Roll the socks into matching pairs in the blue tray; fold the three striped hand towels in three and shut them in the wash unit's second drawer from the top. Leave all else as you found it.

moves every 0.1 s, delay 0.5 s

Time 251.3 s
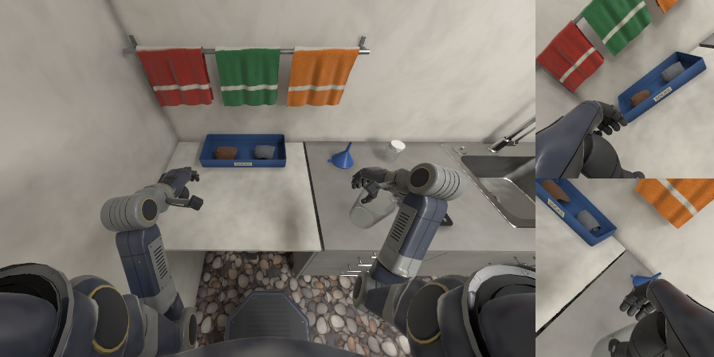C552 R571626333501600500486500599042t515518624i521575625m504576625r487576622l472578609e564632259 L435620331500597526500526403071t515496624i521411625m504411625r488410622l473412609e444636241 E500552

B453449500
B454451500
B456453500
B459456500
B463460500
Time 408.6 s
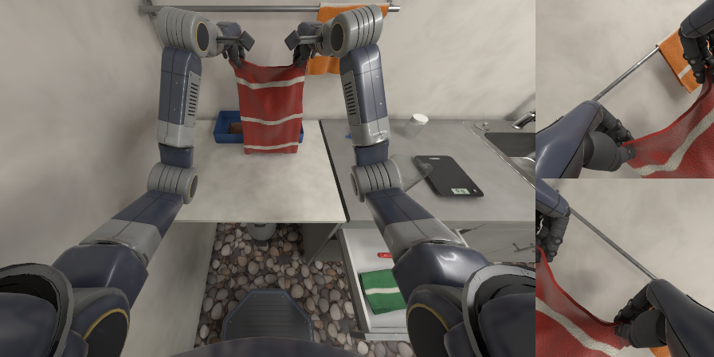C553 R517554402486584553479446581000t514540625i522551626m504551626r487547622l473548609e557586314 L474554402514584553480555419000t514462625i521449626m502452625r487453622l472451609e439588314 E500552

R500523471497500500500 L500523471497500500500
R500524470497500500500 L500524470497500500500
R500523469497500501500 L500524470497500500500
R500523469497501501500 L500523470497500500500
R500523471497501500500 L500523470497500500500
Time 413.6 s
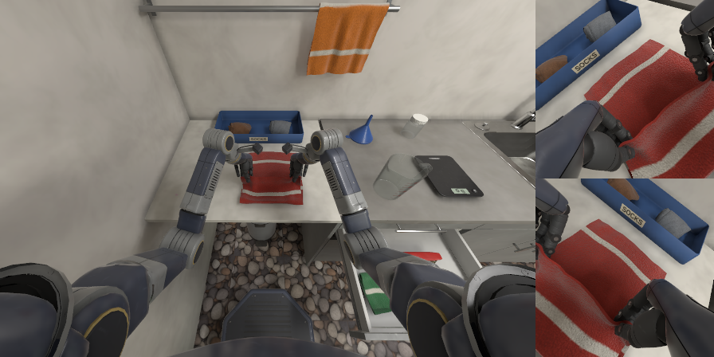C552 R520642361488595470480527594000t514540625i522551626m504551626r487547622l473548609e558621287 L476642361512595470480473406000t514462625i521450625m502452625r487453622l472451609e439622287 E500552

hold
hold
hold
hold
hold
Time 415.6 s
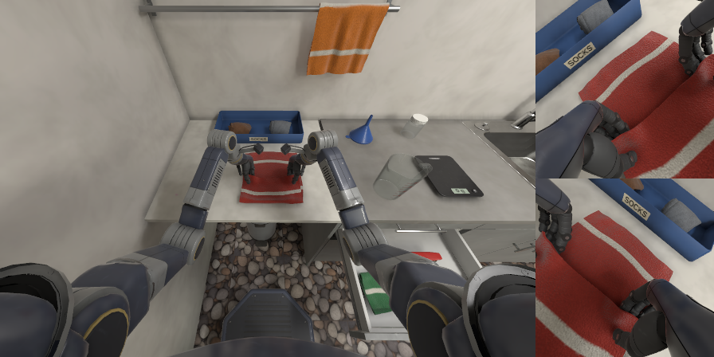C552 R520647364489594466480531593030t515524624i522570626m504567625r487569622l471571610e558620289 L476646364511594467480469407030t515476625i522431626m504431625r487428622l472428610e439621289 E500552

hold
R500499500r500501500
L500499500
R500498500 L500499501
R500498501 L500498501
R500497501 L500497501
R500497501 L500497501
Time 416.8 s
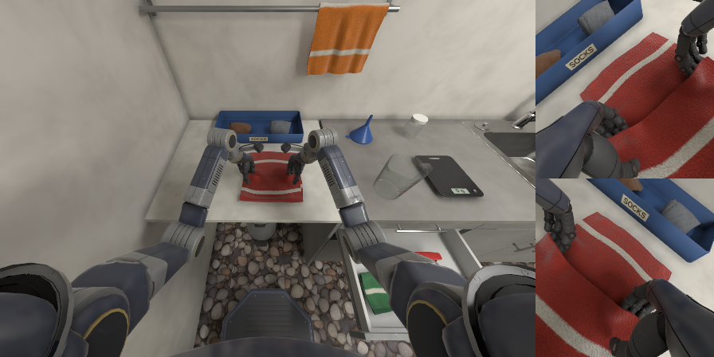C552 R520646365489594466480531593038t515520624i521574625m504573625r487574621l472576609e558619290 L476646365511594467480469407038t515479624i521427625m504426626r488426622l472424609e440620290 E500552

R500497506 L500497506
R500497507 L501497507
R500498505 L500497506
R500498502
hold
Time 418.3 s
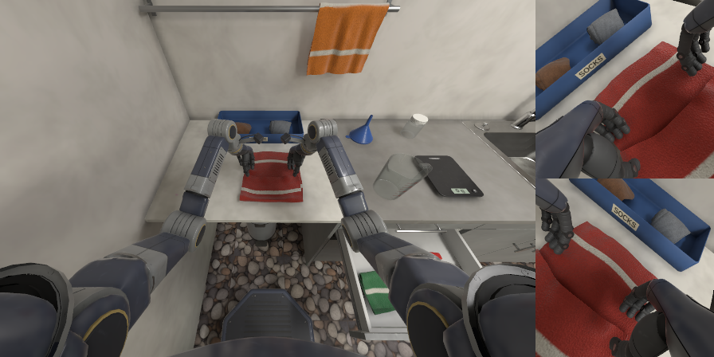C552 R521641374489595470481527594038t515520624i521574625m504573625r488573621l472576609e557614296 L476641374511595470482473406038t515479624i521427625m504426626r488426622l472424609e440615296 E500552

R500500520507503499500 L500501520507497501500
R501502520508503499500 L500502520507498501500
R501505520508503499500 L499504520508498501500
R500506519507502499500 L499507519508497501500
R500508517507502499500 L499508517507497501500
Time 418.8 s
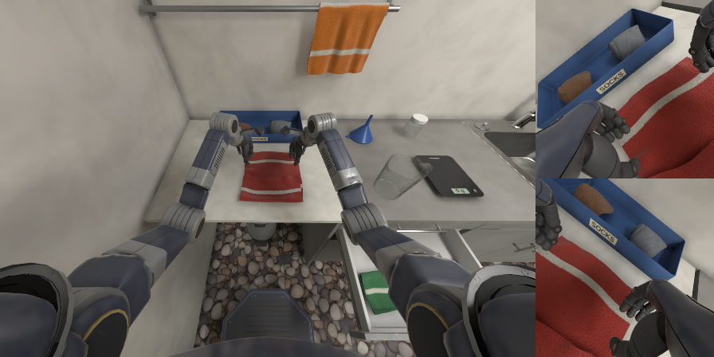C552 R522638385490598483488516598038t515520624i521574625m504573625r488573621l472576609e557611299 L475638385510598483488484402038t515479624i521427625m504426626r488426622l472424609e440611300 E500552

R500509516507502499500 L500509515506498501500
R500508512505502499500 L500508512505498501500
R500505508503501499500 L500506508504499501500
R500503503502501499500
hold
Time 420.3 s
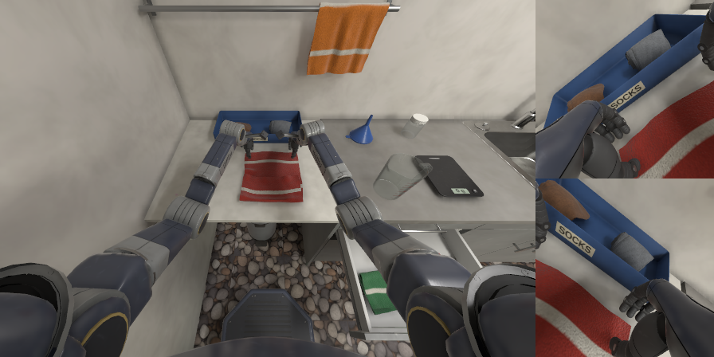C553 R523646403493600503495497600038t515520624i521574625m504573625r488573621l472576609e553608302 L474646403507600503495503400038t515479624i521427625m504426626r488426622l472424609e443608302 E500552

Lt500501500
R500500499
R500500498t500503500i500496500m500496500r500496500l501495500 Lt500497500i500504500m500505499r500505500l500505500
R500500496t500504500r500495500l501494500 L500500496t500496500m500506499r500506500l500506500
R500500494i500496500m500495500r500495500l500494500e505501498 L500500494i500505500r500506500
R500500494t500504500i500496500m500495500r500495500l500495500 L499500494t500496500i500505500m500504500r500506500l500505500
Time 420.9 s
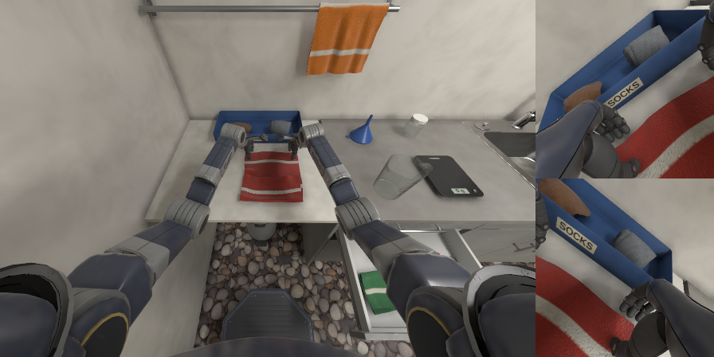C552 R523649403493600503495497600038t515521624i521574625m504573625r488573621l472576609e553609302 L474649403507600503495503400038t515479624i521427625m504426626r488426622l472424609e443609302 E500552

R500500495i500496500m500495500r500495500l500495500 L499501495t500497500m500504500r500506500l500505500
R500500495t500502500i500496500m500495500r500495500l500495500 L500500495t500497500i500505500m500504500r500506500l500505500
R500500495t500502500i500496500m500495500r500495500l500495500 L500500495t500498500i500505500m500504500r500506500l500505500
R500500495t500503500i500496500m500495500r500495500l500495500 L500500495t500498500i500505500m500504500r500506500l500505500
R500500496t500502501i500495500m500495500r500495500l500495500 L500500496t500498501i500505500m500504500r500506499l500505500
R500499496t500502501i500495500m500495500r500495500l500495500 L500500496t500498501i500505500m500504500r500506499l500505500
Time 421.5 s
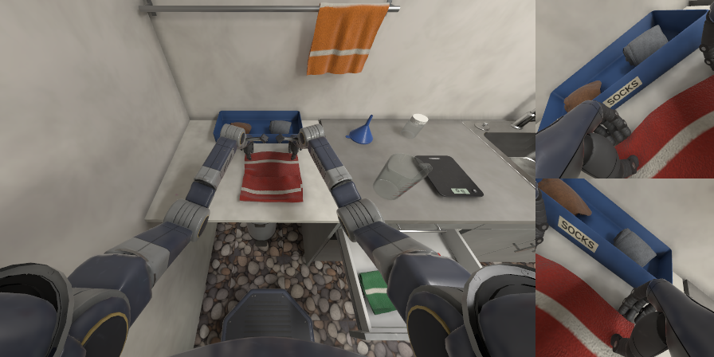C552 R523649402493600503495497600027t515526624i521569625m504568625r488567621l472569609e554610301 L474649402507600503495503400027t515474624i521432625m504432625r488433622l472431609e443610301 E500552

R500500496t500503501i500495500m500495500r500495500l500495500 L500500495t500497501i500505500m500504501r500506500l500505500
R500500497t500504500i500495500m500495500r500495500l500495500 Lt500496500i500506500m500504500l500505500
Rt500505500i500495500m500495500r500495500l500495500 Lt500495500i500506500m500505500r500505500l501505500
Rt500505500i500495500m500495500r500495500l500495500 Lt500495500i500506500m500506500r500505500l501505500
Rt500505500i500495500m500494500r500495500l501495500 Lt500495500i500507499m500505500l500505500
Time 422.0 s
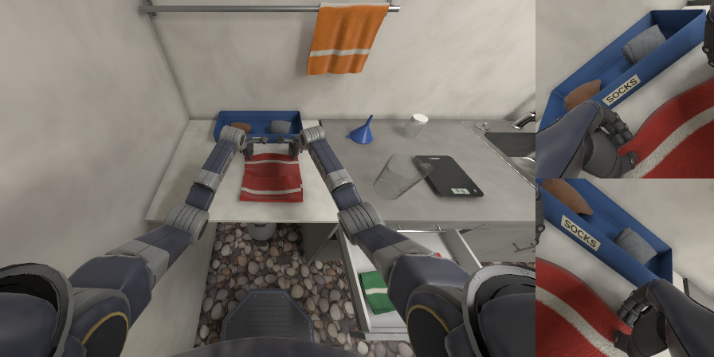C552 R523649400493600503495497600015t515531624i521562625m504560625r488559622l472560609e555611299 L474649400507600503495503400015t515469624i521439625m504439625r488443622l472439609e442612299 E500552

Rt500507499i500494499m500494499r500495500 Lt500493500i500508498m500506500l500504500
Ri500493499 Lt500497499i500504499m500507499
R500501498t500505499i500495499m500497499l500499500 Lt500493498i500505498m500503498
Rt501517495i499491497m501494497 Lt501481494i499512496m500506497
Rt503529488i498485493m501491495 Lt502469488i498518493m501508495
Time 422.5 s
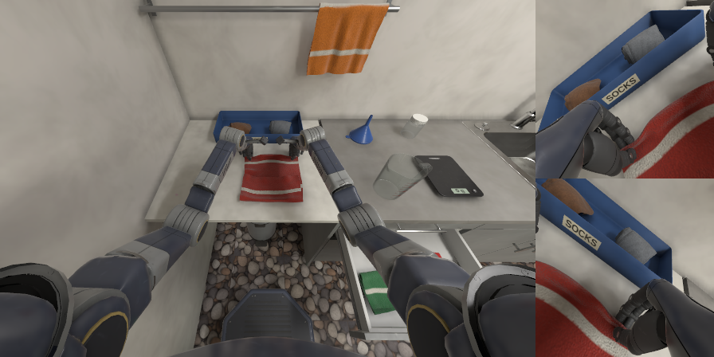C552 R523649399493600503495497600004t515535625i521555626m504553626r487552622l472553609e555612299 L474649399507600503495503400004t515465625i521446626m504445626r488451622l473447609e442613299 E500552

Rt504537483i498481491m501488494 Lt504463483i497522490m501511494
hold
hold
R500500499 L500500498
R500498498501500500500 L500498498
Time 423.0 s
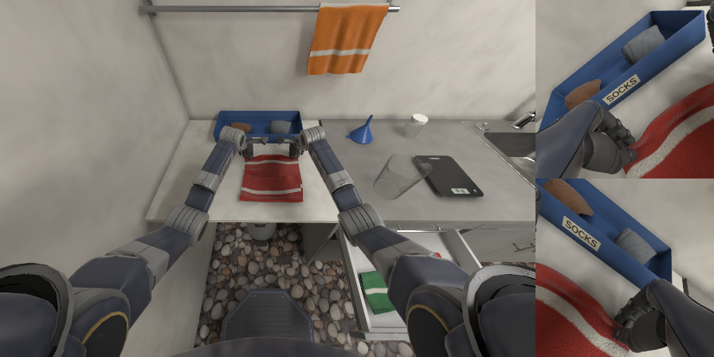C552 R523649399493600503495497600002t515535626i521553626m504551627r487547622l473549609e555612299 L474648399507600503495503400002t516465626i522447626m504448626r488453622l472451609e442612299 E500552

R501495497 L500496498501499500500
R501492496501500500500 L500492497502499500500
R500489496502500500500 L500489495503500500500
R500487494503500501500 L499487494503500500500
R500486492504500501500 L499486492504500500500
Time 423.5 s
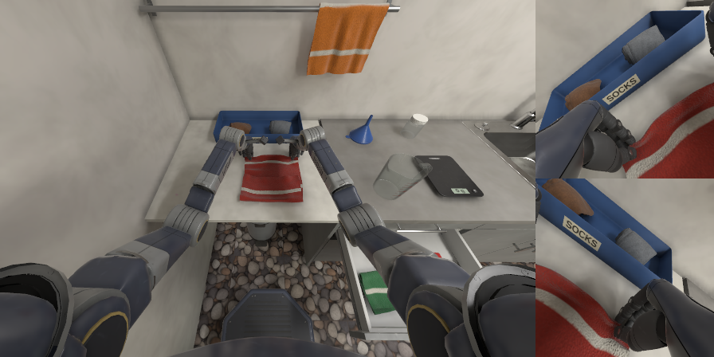C552 R523648399493600503495497600000t514537625i521553626m501550627r487547622l472549609e555612299 L474648399507600503495503400001t516463626i522447626m504448626r488453622l472451609e442613299 E500552

R500485490505500500500 L500485490505500500500
R500483487506501500500 L500484487506500500500
R500482485506501500500 L500482485506500499500
R500483484506500500500 L500482484505500499500
R500484485505500500500 L500484485505499500500
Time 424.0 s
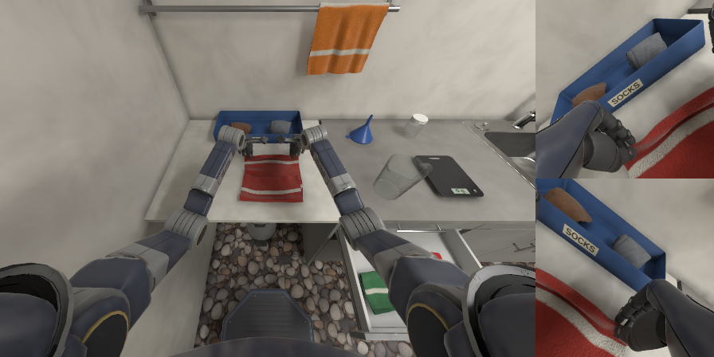C552 R523644397492599507495493600000t514537625i521554626m501550627r487547622l472549609e556614297 L474644397507599507496508400001t516463626i522447626m504448626r488453622l472451609e441614297 E500552

R500487487503500500500 L500487487504499500500
R500490490502500500500 L500490490502500500500
R500494495
L500498498
hold
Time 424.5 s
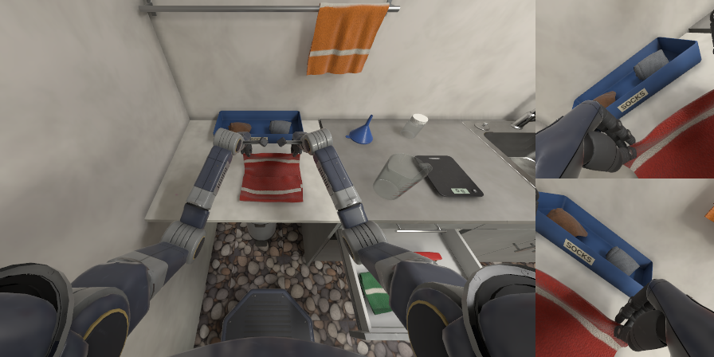C552 R523635391492598518496482598000t514537625i521554626m501550627r487547622l472549609e558619290 L474634391508598518496518402001t516463625i522447626m504448626r488453622l472451609e440620290 E500552

hold
hold
hold
hold
hold
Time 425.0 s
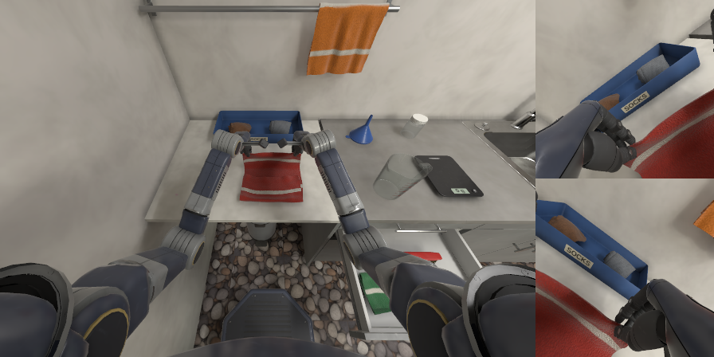C552 R523631388492598521496479598000t514537625i521554626m501550627r487547622l472549609e558621287 L474631387508598521497521402001t516463625i522447626m504448626r488453622l472451609e439622287 E500552

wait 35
R500496494503500500500 L499496494503500500500
R500492488505499500500 L499492488505501500500
R499489482507499500500 L499489482507501500500
R499488478508499500500 L499488478508501500500
R500490475509498500500 L500491475509502500500
R500493474510498500500 L500493474510502500500
R500497472510498500500 L499497473510502500500
R500501472509498500500 L500501472509502500500
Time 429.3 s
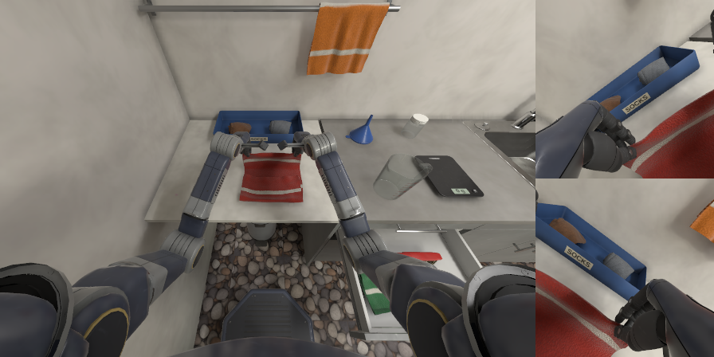C553 R523629385492596525495474597000t514537625i521554626m501550627r487547622l472549609e558624282 L474629384508596525496526403000t516463625i522447626m504448626r488453622l472451609e439625282 E500552

R500506472509498500500 L500506471509502500500
R500509472509498500500 L499509472509501500500
R500510473508499500500 L500511474508501500500
R500511476507499500500 L500511477507502500500
R500512480506499500500 L500512480506502501500
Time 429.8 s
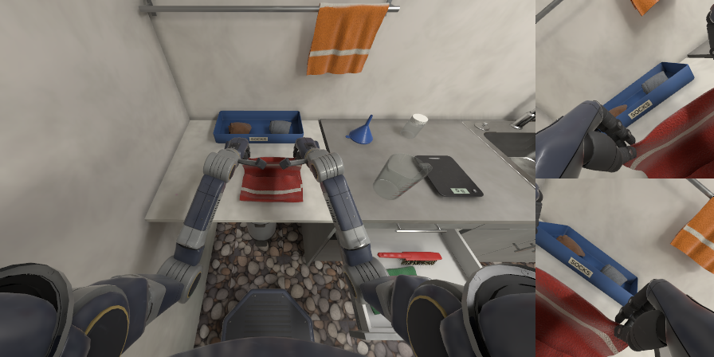C552 R523625373491591540492459591000t515538625i521554626m501550627r487547622l472549609e557631268 L474625373509591541493541409000t516463625i522447627m504448626r488453622l472451609e438632269 E500552

R501513482504499499500 L500513482505501501500
R500515484504499499500 L500515483504501501500
R500515485504498499500 L499515485503501500500
R500515487503498499500 L499514487503501500500
R500514490503499500500 L500514490503501501500
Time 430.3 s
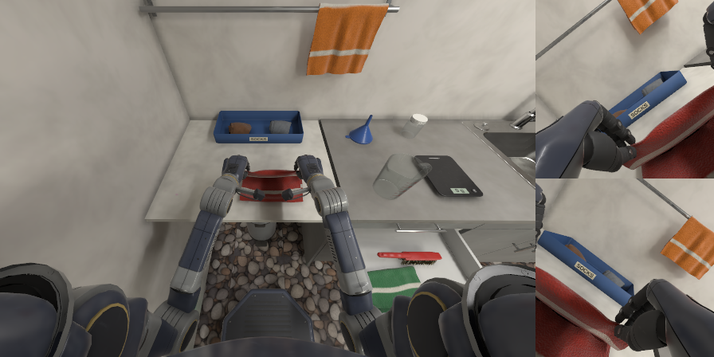C552 R523630360489584554490445583000t515538625i521554627m501550627r487547622l472549609e549636243 L474630360511583554490555417000t516463625i522447627m504448626r488453622l472451609e440636245 E500552

R500511493503500500500 L500512493503501501500
R500508496 L500508496
R500504498 L500504497501500500500
hold
R500500498500499500500
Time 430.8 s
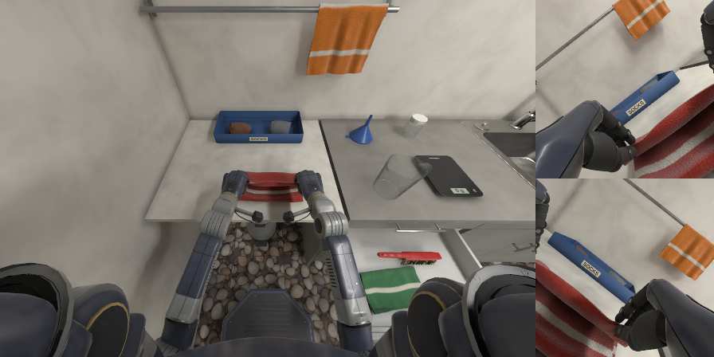C552 R523637352489579560487439578000t515538625i521554627m501550627r487547622l472549609e543633227 L474637352511579560488561422000t516463625i522446627m504448626r488453622l472451609e442634229 E500552

hold
R500499499
Rt504533484r500501500 Lm501510494
R500499499t503521491i500490496m502498497r499508501l498507502 Lt501478490i498511495m500501497r499492501l498493502
R500499498t501495499i500510500m502516500r498523502l497522502 Lt499505499i499491500m500487500r499478501l497479502
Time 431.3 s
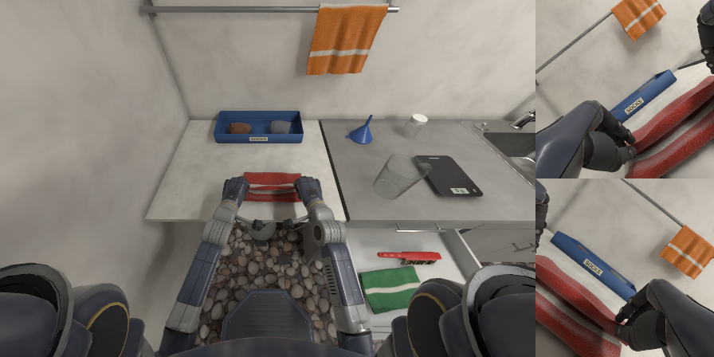C552 R523641350489578562487437577000t515538625i521554627m501550627r487547622l472549609e542632223 L474641350511577562487563424000t516462625i522446627m504448626r488453622l472451609e443633225 E500552

Rt500476500i500521499m501523499r499529501l500530500 L500499498t498524500i499476499m500476500r499467501l499472500
Rt500472500i499524499m501524500r500521500 L500498498t499528500i499477499m500479499r501479499l501479499
R500498498t500479500i500518499m501513499r502508498 Lt500521500m500487499l502489499
R500497498t500493499m501509499r501506498l501506499 L501497498t500507499i500493499m500493499r501496498l502493499
R500497498i500502500m501504499r501505499 L501496498499500500500
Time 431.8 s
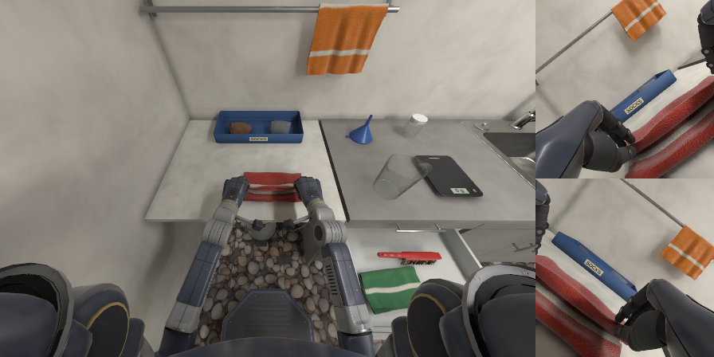C552 R523641350489578562486437577002t515538624i521556626m502555626r486556623l470557611e542632223 L474641350511578562487563424003t516462624i522444627m504443626r487444623l470442611e443633225 E500552

R500497498498500499500 L500497498498500500500t500499500m500498500
R500497498 L500497498498500500500
R500496498498500500500 L500497497498500500500
R500496496498500500500 L500497496498500501500
R500497496498500500500 L500496496498500501500
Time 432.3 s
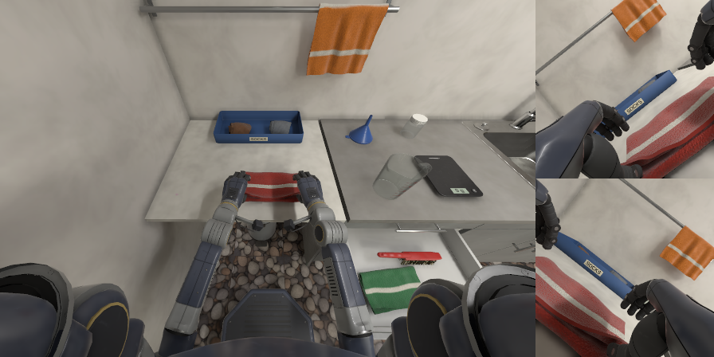C552 R523641349489578562486437577052t515513624i521581625m504579625r487578622l472582610e542632223 L474641349510578562487563423052t515487624i521421625m504421625r488421622l472419610e443633224 E500552

R500497495498500500500 L500497496498500500500
R500497495497500499500 L500497495498500500500
R500498495496500499500 L500497494497500501500
R500498494496500499500 L500498494496500501500
R500498493496500499500 L500499494495500501500
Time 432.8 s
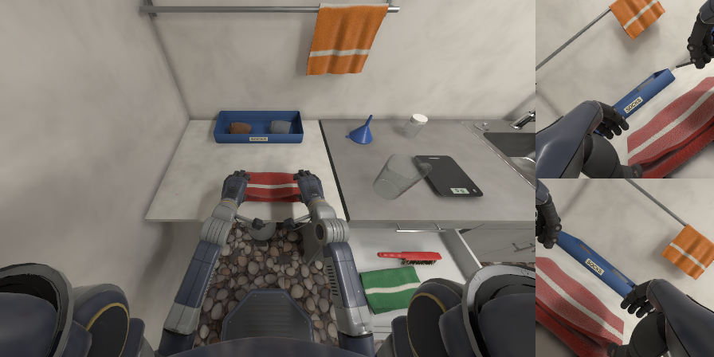C552 R523639348489580559486440579052t515513624i521580626m504580625r488581622l472583609e542632223 L474639348510580559486560421052t515487625i521420625m504420625r488419621l473417609e443633225 E500552

R500498493496500499500 L500499493495500501500
R500499493496500499500e496499500 L500499493496500501500
R500500493496500500500 L501500493496500500500
R499501493495500500500 L500501493495500500500
R499502494495500499500 L500501494495500501500
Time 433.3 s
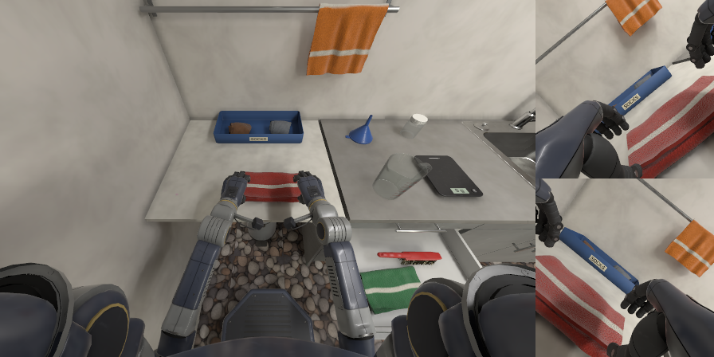C552 R523638345491585553485447583052t515513624i521580626m504580625r488581622l472583609e542632223 L474638345509584553486554417052t515487625i521420625m504420625r488419621l473417609e442633226 E500552

R500502495497500499500 L500502495497500501500
R500502496498500499500 L500502496498500501500
R500501497 L500501497
hold
hold
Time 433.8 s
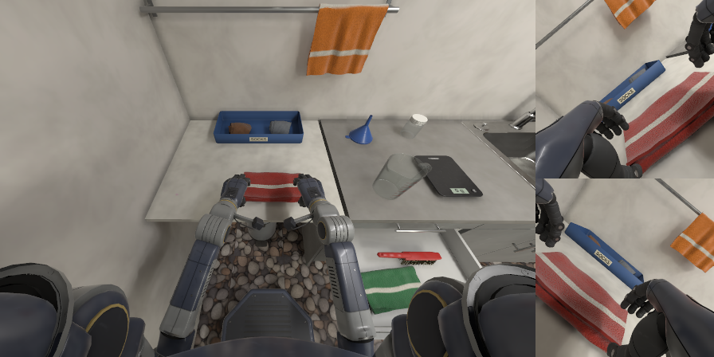C552 R523639342492588546484453587052t515513624i521580626m504580625r488581622l472583609e541632224 L474639342508588546485547413052t515487625i521420625m504420625r488419621l473417609e442633226 E500552

R499501500498500500500t500504500i500496500m500496500r500496500l500497500 L501501500498501500500t500496500i500504500m500504500r500504500l500503500
R499503501497500500500t500508500m500498500l500496500 L502503502497501500500t500492499m500502500l500504500
R498505503496500500500t500504500m500498500r500497500l500498500 L504505504496501500500t500497500i500503500m500502500r500502500l500502500
R497506503494499500500t500508499i500496499m500498500l500499500 L505506504494501500500t500492499i500504500m500502500r500501500l500501500
R498507503493499500500t500499500i500499500m500499500 L504507503493501500500t500502500i500501500m500501500
R499507503493499500500 L503507503493501501500t500502500
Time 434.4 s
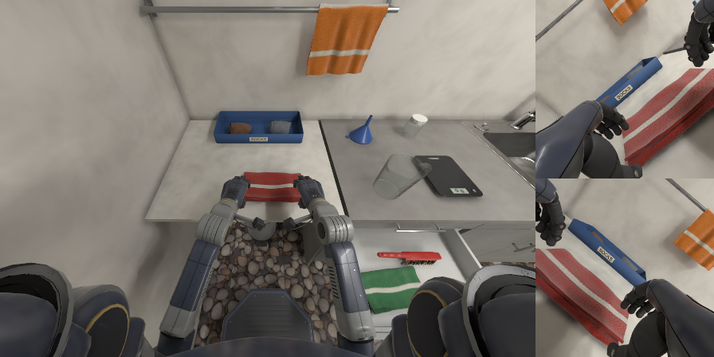C552 R523640341493590543484456588052t515513624i521580626m504580625r488581622l472583609e541633224 L474640341507590543485544411052t515487625i521420625m504420625r488419621l473418609e442634227 E500552

R499506502494499499500 L502506502494500501500
R499505501494499499500i500501500 L501505501494500501500i500499500
R499505500494500499500 L500505501494500501500
R500505501494500499500 L500505501494500501500
R500505501495500499500 L500504501495500501500
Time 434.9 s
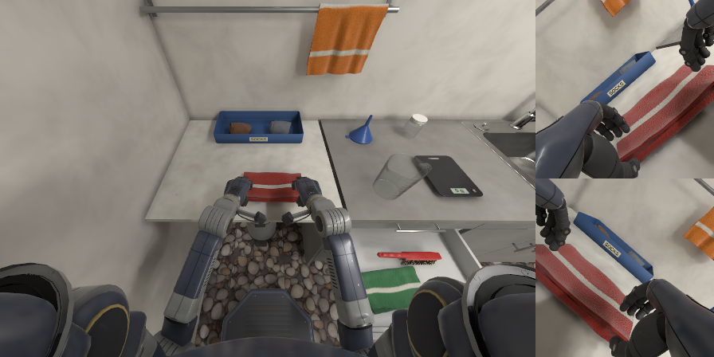C552 R522644342492594533483466592040t515520624i521575625m504577625r488577622l472579609e545635232 L476644343508594533483534408041t515480624i521425625m504424625r488423621l472421609e441635236 E500552

R500504500495500499500 L500504500496500501500
R500503499496500499500 L500503500496500501500
R500501499
R500500499499500500500 L500500499499500500500
hold
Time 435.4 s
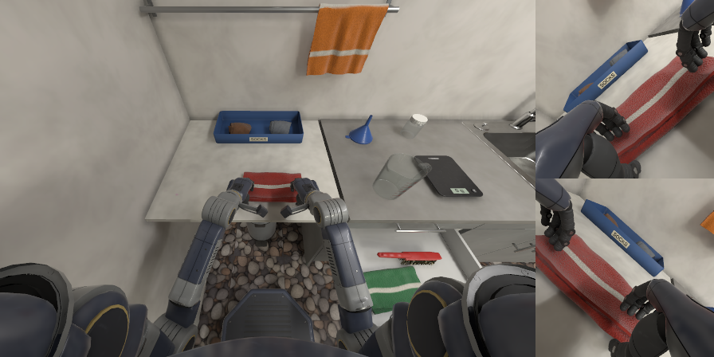C552 R522647343494597523482476595043t515518624i521576625m504577625r488577622l472579609e547635238 L476647344506597523482524405044t515482624i521424625m504423625r488423621l472421609e440636241 E500552

Rm500499500
hold
R500500500t500504500i500496500m500496500r500496500l500497500 Lt500496500i500504500m500504500r500504500l500503500
R500500502503500500500i500495500m500495500r500495500l500496500 L500500501502500499500t500495500i500505500l500504500
R500500503505500501500t500504500i500495500r500495500l500496500 L500500503505500499500m500505500r500504500l500504500
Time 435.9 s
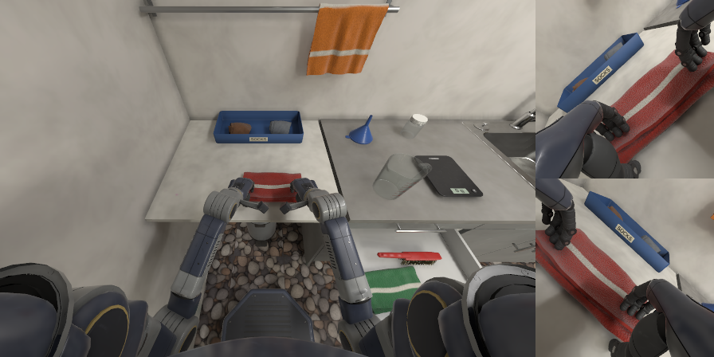C552 R522648343495598517481482597044t515518624i521577625m504577625r488577622l472579609e549636241 L476648344505598518482518403044t515482624i521424625m504423625r488423621l472421609e440636245 E500552

R501500502505500501500t500503500i500495500m500496500r500495500l501496500 L499500503506500499500t500496500i500505500m500505500r500504500l500504500
R501500501505500501500t500503500i500495500m500496500r500495500l501495500 L499500502505500499500t500497500i500504500m500504500r500504500l500504500
R500500501506500501500t500503500i500495500m500496500r500495500 L500501501505500499500t500497500i500504500m500504500r500504500l500505500
R500500502506500501500t499503500i500494500m500496500r500495500l500496500 L500501501506500499500t500497500i500505500m500504500r500504500l500505500
R500500502506500501500t499503500i500494500m500496500r500495500l500495500 L499501502507500499500t500497500m500504500r500504500l500505500
R500501501507500501500t500504500i500494500m500496500r500495500l500495500 L499502502507500499500t500497500i500505500m500504500r500504500l500505500
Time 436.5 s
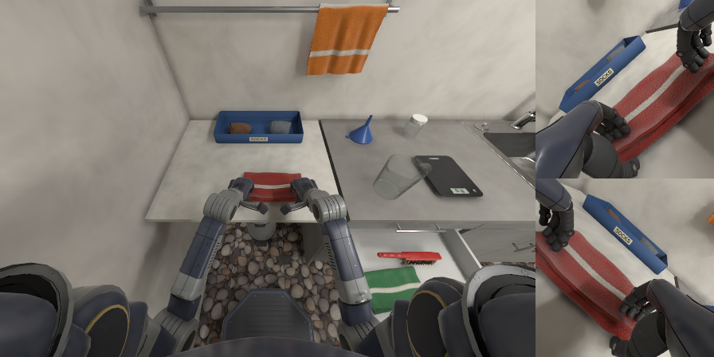C552 R521648344494597522482477596035t515522624i521571625m504572625r488572622l472575609e548636240 L476648345506597522482523404035t515478624i521428625m504428625r488427621l472425609e440636243 E500552

R500501501507500501500t500504500i500494499m500496500r500495500l500495500 L500502502507500499500t499497500i500505500m500504500r500504500l500506500
R500502501507501502500t500504500i500494499m500496500r500495500l500495500 L500502501507500498500t499497500i500505500m500504500r500504500l500506500
R501502501507501502500t500504500i500494500m500496500r500495500l500495500 L499502501507499498500t499497500i500505500m500505500r500504500l500506500
R501501501505500501500t500504500m500496500r500495500l500494500 L499502501506499499500t500497500i500505500m500505500r500504500l500506500
R501501500503500500500i500494500m500496500r500495500l500494500 L500502500503500500500t499497501i500506500m500505500r500504500l501506500
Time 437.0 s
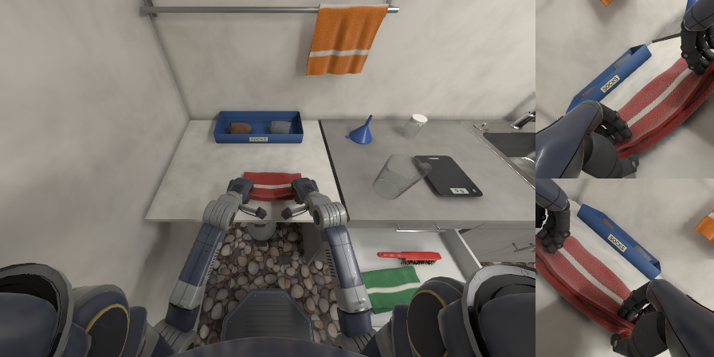C552 R522648346492594532482467593024t515526624i521564626m504566625r488564622l473568609e546635235 L476648347508594533482533407024t516473624i521435625m504434625r488434621l472433609e441635238 E500552

R500501500t499504500i500492499m500495500r500494500l500494500 Lt499497501i500506500m500505500r500504500l501506500
Rt499505500i500492499m500495500r500494500l500494500 Lt499496500i500507499m500506499r500504500l500506500
Ri500491498m500495500r500494500l500494500 Lt499494500i500508499m500506500r500504500l500506500
Rt499502500i499496499m500494500r500495499l500494500 Lt499493499i500508498m500506499r500504500
Rm500494499 Lt499498499m500507499r500504500
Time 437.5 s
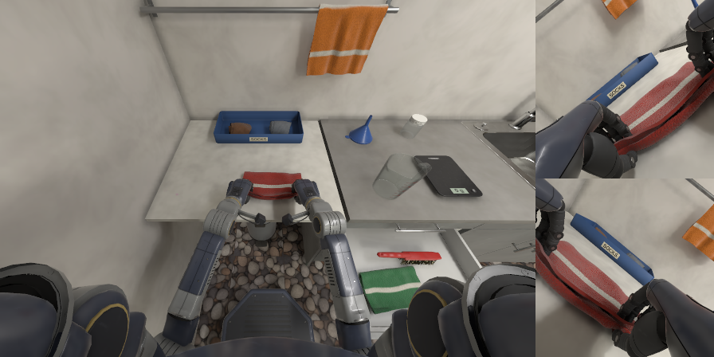C552 R522648347490590543484456588011t516531624i521557626m504559625r488555622l472559610e543634229 L476648348510590543484544412011t516468624i521443626m504441626r488441621l472443610e442635232 E500552

Rm500493499 Li499503499m500508499r500504500
Rt500505499i500496499m500495499 Lt500489497i499506498m500504498r500506500
Rt501517495i499488496m500495497 Lt501477493i498511496m500506496
Rt502528490i498482493m500492495 Lt503466487i498517493m501508494
Rt504536484i498478490m501489493 Lt503464484i497519491m501510494
